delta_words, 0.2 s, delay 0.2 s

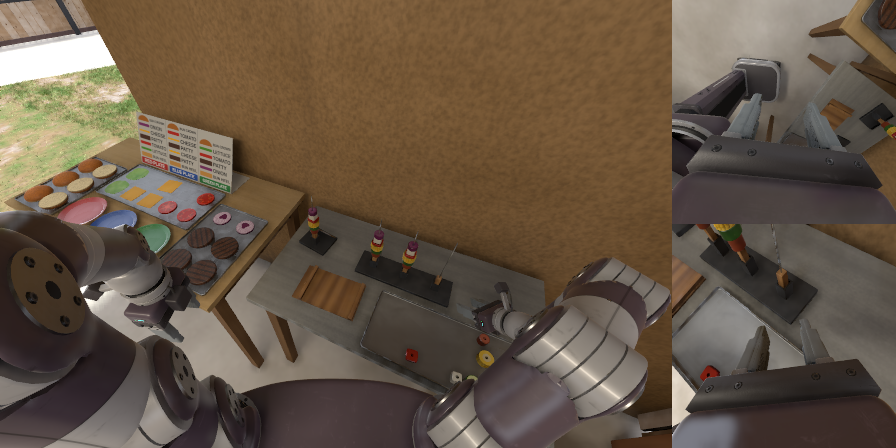R 408 781 381, -25 71 66, 93 -1 37, 44. L -308 525 226, 0 100 0, 10 0 99, 60. Base. Camera 908, 0 73 68, 100 0 0

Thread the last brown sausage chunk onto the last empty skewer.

R right 55 down 39 near 56 tipnear 1 cw 2 L right 0 B500500500
